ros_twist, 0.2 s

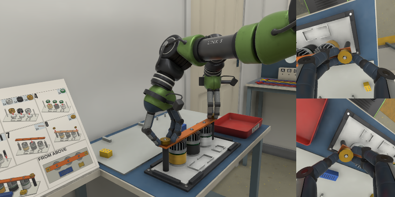R 386 -73 104, -7 9 -99, -56 82 11, 24, tips 0 -22 143, 12 21 146, -12 19 145. L 387 206 104, -3 -10 -99, 33 94 -11, 26, tips 0 22 144, 12 -21 146, -12 -21 146. Base. Camera 2 701 375, 64 -73 -24, -75 -66 -4

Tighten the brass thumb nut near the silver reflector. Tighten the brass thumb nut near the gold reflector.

right_twist: {linear: {x: 0.004, y: 0.005, z: 0.000}, angular: {x: -0.01, y: 0.01, z: 2.00}}
right_gripper: {position: 0.024}
right_thumb: {thumb_x: 0.000, thumb_y: 0.000, thumb_z: 0.000}
right_index: {index_x: 0.000, index_y: 0.000, index_z: 0.000}
right_middle: {middle_x: 0.000, middle_y: 0.000, middle_z: 0.000}
left_twist: {linear: {x: -0.005, y: -0.003, z: -0.001}, angular: {x: -0.01, y: -0.02, z: 1.96}}
left_gripper: {position: 0.029}
left_thumb: {thumb_x: 0.000, thumb_y: 0.006, thumb_z: 0.005}
left_index: {index_x: 0.000, index_y: -0.013, index_z: 0.001}
left_middle: {middle_x: 0.000, middle_y: -0.013, middle_z: -0.002}
cmd_vel: {linear: {x: 0.000, y: 0.000}, angular: {z: 0.00}}
